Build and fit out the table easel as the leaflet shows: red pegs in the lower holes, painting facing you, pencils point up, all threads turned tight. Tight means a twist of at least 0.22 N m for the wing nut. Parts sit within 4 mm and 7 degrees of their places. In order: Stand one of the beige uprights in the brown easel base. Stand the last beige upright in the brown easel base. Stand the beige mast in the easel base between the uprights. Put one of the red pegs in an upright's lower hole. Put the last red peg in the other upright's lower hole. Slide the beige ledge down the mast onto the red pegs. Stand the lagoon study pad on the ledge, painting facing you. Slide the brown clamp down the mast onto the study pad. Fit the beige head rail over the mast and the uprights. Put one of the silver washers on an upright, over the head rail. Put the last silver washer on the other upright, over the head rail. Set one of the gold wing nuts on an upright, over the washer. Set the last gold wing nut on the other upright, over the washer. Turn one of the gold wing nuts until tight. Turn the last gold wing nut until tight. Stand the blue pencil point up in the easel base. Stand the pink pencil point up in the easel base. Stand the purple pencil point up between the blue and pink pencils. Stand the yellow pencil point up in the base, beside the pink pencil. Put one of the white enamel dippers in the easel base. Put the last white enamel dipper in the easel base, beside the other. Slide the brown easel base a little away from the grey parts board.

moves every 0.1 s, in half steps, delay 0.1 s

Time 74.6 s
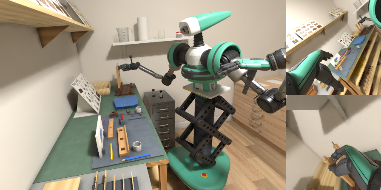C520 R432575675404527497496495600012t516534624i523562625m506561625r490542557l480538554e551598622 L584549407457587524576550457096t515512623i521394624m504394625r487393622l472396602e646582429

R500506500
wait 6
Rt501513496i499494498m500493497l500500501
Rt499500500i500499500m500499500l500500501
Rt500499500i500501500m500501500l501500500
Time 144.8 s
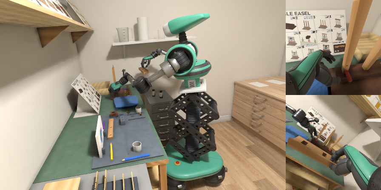C520 R498576673468595493407467484002t515539623i522556625m508557625r491540559l480538554e613569678 L426611615479580556596505529056t515489624i523417626m506418626r490460565l478460558e492576516

R425488473498502504500e446454531 L498424464505510484500l501500501
R423482477e416522508 L501420462504514482500
R414474475498502504500e390568490 L505414456506516481500
R404466472e374558482 L507408450508520481500
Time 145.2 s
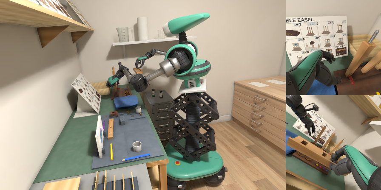C520 R481574667467594492407466485002t515539623i522556625m508557625r491540559l480538554e595566682 L427594607494580560597492521056t515489624i523417626m506418626r490460566l479461559e488567505

R392454473500502503500 L512402439511526482500
R384444472 L519396428512534483500
R382432473 L525396419514540485500
R385428476502502499500 L527402412516544488500
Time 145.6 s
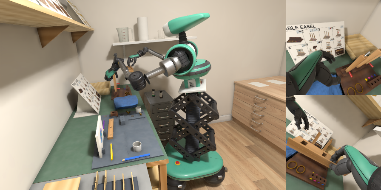C520 R459565662466594492407465486002t515539623i522556625m508557625r491540559l480538554e567568677 L431574595514575565598480501056t515489624i523417626m506418626r490460566l479461559e488561491

R391428484 L529412401519546496500
R400434487502502499500 L530424393522548503500
R414446492500502497500 L531438384524548512500
R430460493 L532448379526546518500
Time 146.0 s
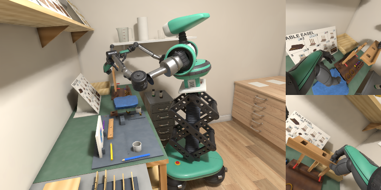C520 R438552659468595493406468486002t515539623i522556625m508557625r491540559l480538554e545557668 L437557575535566566593482469056t515489624i523417626m506418626r490460566l479461559e494560475

R452486496502502499500 L533460373525542526500
R472508499 L536470371524540532500
R488512501 L540478370521536539500
L544482372518530544500e585478414
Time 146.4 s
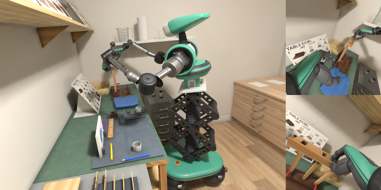C520 R429550658470595494406469487002t515539623i522556625m508557625r491540559l480538554e539553664 L444550553541563566584503445056t515489624i523417626m506418626r490460566l479461559e504560462

R502498499 L546484391513524545500e584472425
L544486412510518540500e570490450
L544484425506516538500e550536483
L557476423502516543500e540580507
